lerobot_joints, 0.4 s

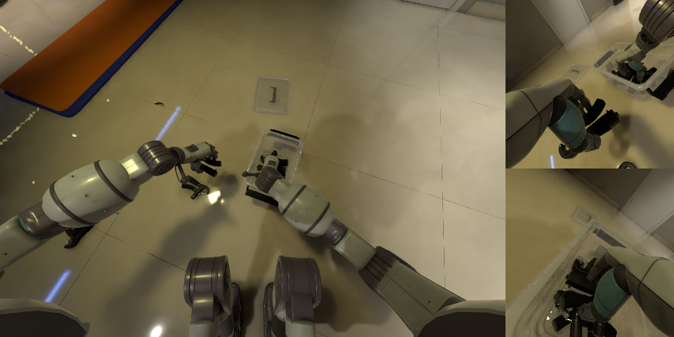R joints 50 23 -48 101 -18 -73 75, 634 -80 79, 1 0 -100, 94 -35 1, 52, tips 20 16 153, 29 89 154, 5 89 155. L joints 54 57 -43 120 35 -46 16, 615 205 229, -1 0 -100, -80 60 1, 53, tips 22 -19 153, 30 -95 154, 6 -90 155. Torso joints 15. Base. Head 0 69. Camera 322 0 917, 36 0 -93, 0 -100 0
{"right_j1.pos": 50.3, "right_j2.pos": 23.4, "right_j3.pos": -47.6, "right_j4.pos": 100.9, "right_j5.pos": -18.5, "right_j6.pos": -72.9, "right_j7.pos": 75.4, "right_grip.pos": 44, "right_thumb_x.pos": 20.4, "right_thumb_y.pos": 16.5, "right_thumb_z.pos": 153.2, "right_index_x.pos": 29.2, "right_index_y.pos": 88.8, "right_index_z.pos": 154.2, "right_middle_x.pos": 5.4, "right_middle_y.pos": 89.2, "right_middle_z.pos": 154.7, "left_j1.pos": 54.4, "left_j2.pos": 56.6, "left_j3.pos": -42.9, "left_j4.pos": 119.8, "left_j5.pos": 34.5, "left_j6.pos": -46.2, "left_j7.pos": 16.1, "left_grip.pos": 44, "left_thumb_x.pos": 21.9, "left_thumb_y.pos": -19.3, "left_thumb_z.pos": 153.1, "left_index_x.pos": 30.2, "left_index_y.pos": -94.8, "left_index_z.pos": 154.4, "left_middle_x.pos": 5.8, "left_middle_y.pos": -90.0, "left_middle_z.pos": 154.6, "t1.pos": 14.7, "forward.pos": 0.0, "left.pos": 0.0, "turn_left.pos": 0.0, "pan.pos": 0.1, "tilt.pos": 68.7}

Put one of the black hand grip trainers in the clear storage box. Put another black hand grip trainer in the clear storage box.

{"right_j1.pos": 50.3, "right_j2.pos": 23.4, "right_j3.pos": -47.5, "right_j4.pos": 101.3, "right_j5.pos": -18.4, "right_j6.pos": -73.3, "right_j7.pos": 75.2, "right_grip.pos": 46, "right_thumb_x.pos": 20.4, "right_thumb_y.pos": 15.2, "right_thumb_z.pos": 153.2, "right_index_x.pos": 29.2, "right_index_y.pos": 90.0, "right_index_z.pos": 154.3, "right_middle_x.pos": 5.4, "right_middle_y.pos": 90.3, "right_middle_z.pos": 154.8, "left_j1.pos": 54.4, "left_j2.pos": 56.7, "left_j3.pos": -42.9, "left_j4.pos": 119.9, "left_j5.pos": 34.5, "left_j6.pos": -46.2, "left_j7.pos": 16.1, "left_grip.pos": 32, "left_thumb_x.pos": 24.2, "left_thumb_y.pos": -45.2, "left_thumb_z.pos": 148.0, "left_index_x.pos": 29.9, "left_index_y.pos": -78.4, "left_index_z.pos": 151.4, "left_middle_x.pos": 6.5, "left_middle_y.pos": -79.6, "left_middle_z.pos": 151.6, "t1.pos": 14.8, "forward.pos": 0.0, "left.pos": 0.1, "turn_left.pos": 0.0, "pan.pos": 0.2, "tilt.pos": 68.6}
